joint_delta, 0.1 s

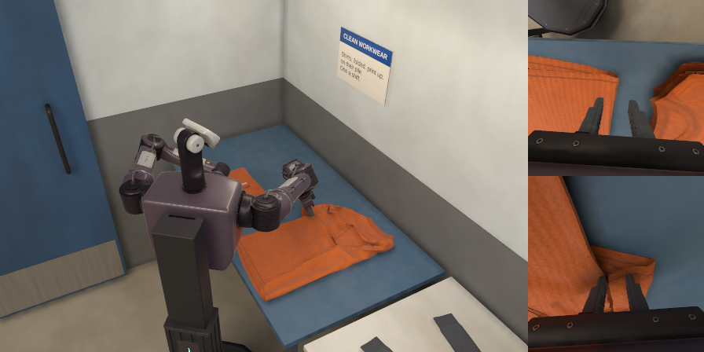R joints 83 20 -122 46 -61 -2 4, 644 -319 820, 16 -30 -94, 88 48 0, 27. L joints 93 17 -112 107 -59 -11 123, 414 -17 896, 14 -16 -98, 81 58 2, 35. Torso joints 770. Base. Camera -1034 -473 2237, 79 18 -58, 21 -98 -1

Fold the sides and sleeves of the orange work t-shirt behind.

R501501500501499501499494 B500500500
